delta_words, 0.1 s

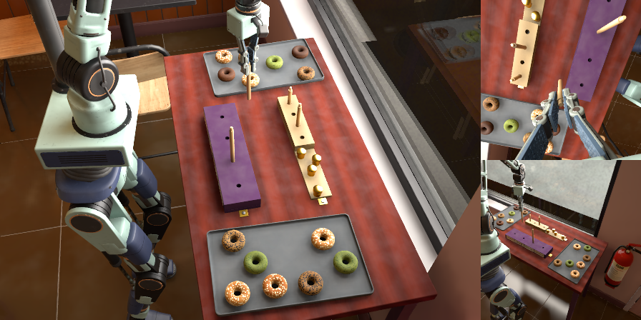R 12 879 1081, 0 100 0, -76 0 -65, 10. Base. Camera 1113, -1 76 64, 100 1 0

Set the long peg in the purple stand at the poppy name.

R left 50 down 11 near 5 tipaway 0 close 10 B500500500
